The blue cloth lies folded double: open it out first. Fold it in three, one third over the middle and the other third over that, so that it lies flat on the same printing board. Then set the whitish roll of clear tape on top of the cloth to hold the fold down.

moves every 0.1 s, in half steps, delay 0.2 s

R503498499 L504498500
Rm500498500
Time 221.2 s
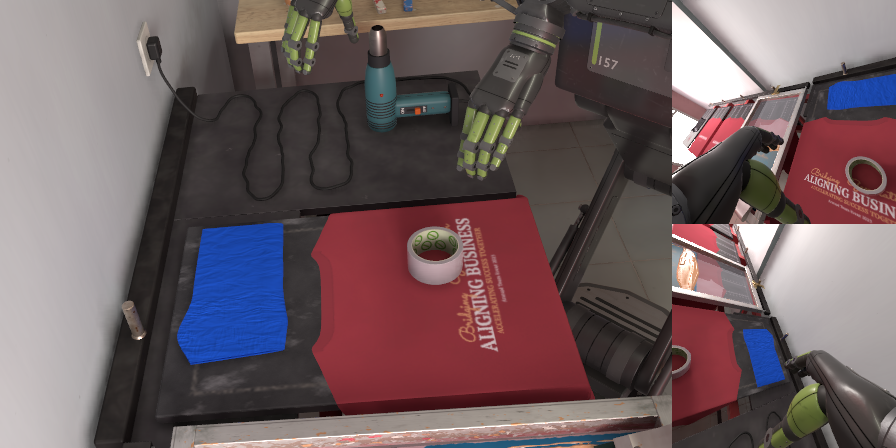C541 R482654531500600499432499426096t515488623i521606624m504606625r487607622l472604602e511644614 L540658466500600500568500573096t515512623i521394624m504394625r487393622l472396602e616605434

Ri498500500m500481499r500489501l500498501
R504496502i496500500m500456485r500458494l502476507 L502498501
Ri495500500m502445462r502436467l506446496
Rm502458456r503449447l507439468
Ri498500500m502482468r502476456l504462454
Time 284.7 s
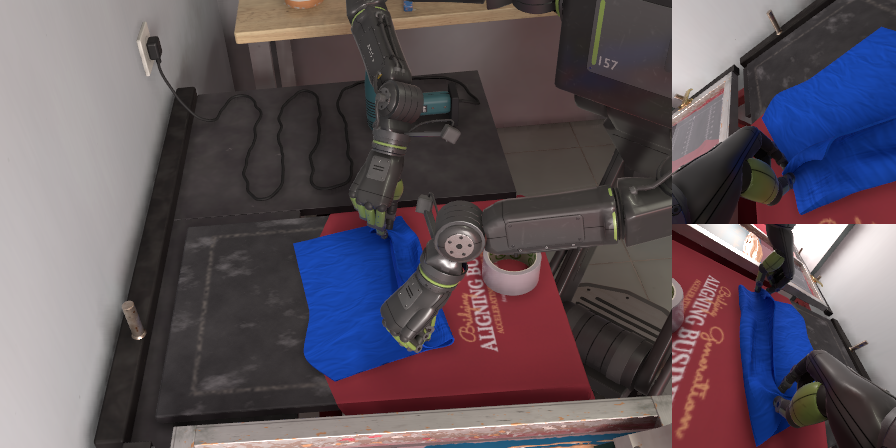C541 R501726499500600500453500412000t516539623i517558625m507545563r490543556l478542551e499653593 L512726438523597507593476526000t516462623i517445624m506455562r490457556l478458551e599659435

R500498500t501507497i501492497m500500501 L498498499t500493498i501507498m500500502r500500501l500501501
R496500498t499493500i499505500m499499505r500500503l500500502 L495498497t499502500i499498500m500502504r500500503l501502503
R492498498t499480501i498517501m499499509r500499505l500499504 L490498498t499511501i498489501m500501509r500502507l501502506
R488494497t499476501i498521501m499499509r500497508l501498505 L486498496t499513501i498487501m500501509r500502508l501502507
R482486496t500481501r500498506 L482490496t500512501i499488501
R478478496t500491500m500500503r500499504 L478480494t500506501i500494501r500501503
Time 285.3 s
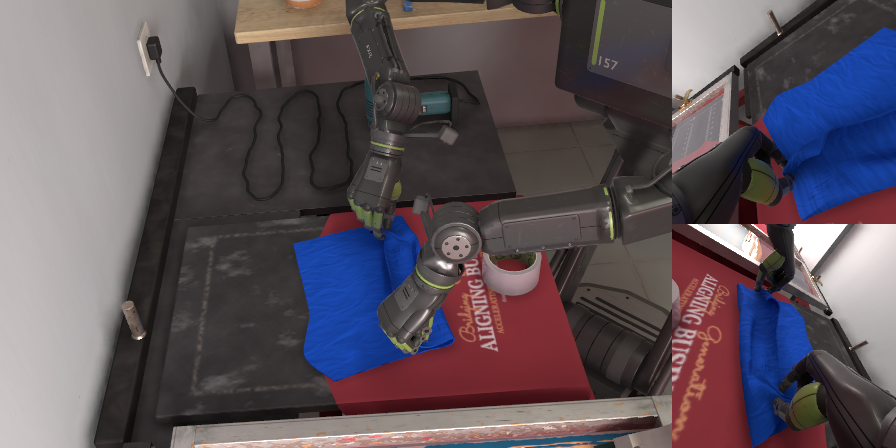C541 R500726499500600500453500412013t515528624i515568625m506544569r490542560l478541554e499653593 L510726438523597507593476526005t515467624i516439624m507457569r490459561l479460555e597659438

R471468496i500502500m500500502r500500502l500500502 L478468494i500498500m500500502l500500501
R469462495500502500500e498480499 L485458495498500499500r500500501
R469468495500514500500l500500502 L492448498
R470480497500526500500 L500440500
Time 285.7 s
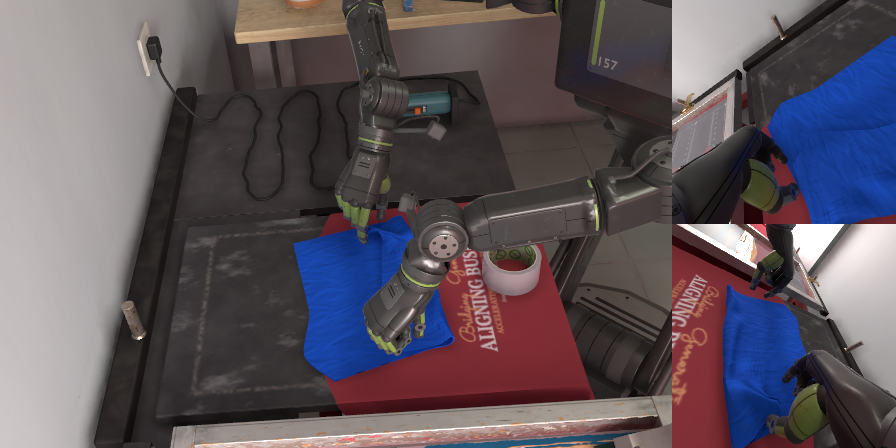C541 R494722498500600500453500412032t515515624i515579626m506544574r490540565l478540557e499651594 L505722437523597507593476526018t515476625i515430625m507457573r490460565l479461559e593658442

R470488497500530500500 L514434502499500506500
R470490497501532498500l501499501 L531434503498500510500
R473490496503530499500 L556444504498500510500
R473494496502528501500 L574454506498500510500
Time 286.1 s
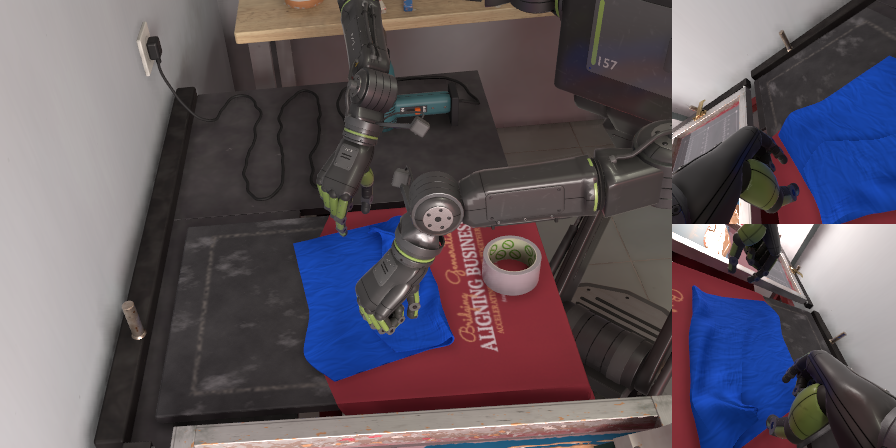C541 R487718498501600500439501420032t515514624i515579626m506544574r490540566l478540559e499649592 L504710437521597507594478526018t515476625i515430625m507457574r490460566l478461559e594651440

R472496498502530501500 L588464505497500512500
R471498500503530499500 L596472507497500512500
R472502498501530498500 L599476506498500510500
R470506499500532500500 L594478506498500510500
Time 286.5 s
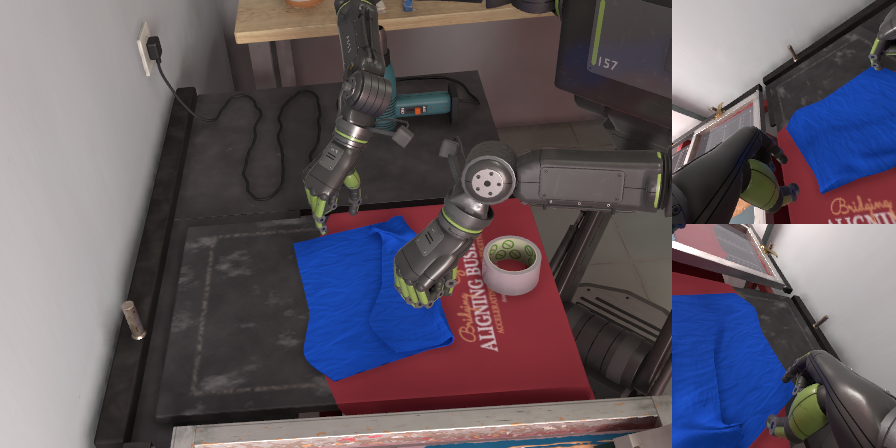C541 R480717497502600501423502437032t515514624i515579626m506544574r490540566l479539560e498649588 L519699437513599503595487527018t515476625i515430625m507457574r490460566l478461559e611645424

R470508497502532501500 L583480505498500510500
R470508497502530501500 L575484504498500508500
R472510498502530501500e494502466 L563486502497502505500
R472512498503530499500e495502469 L549488503498502504500
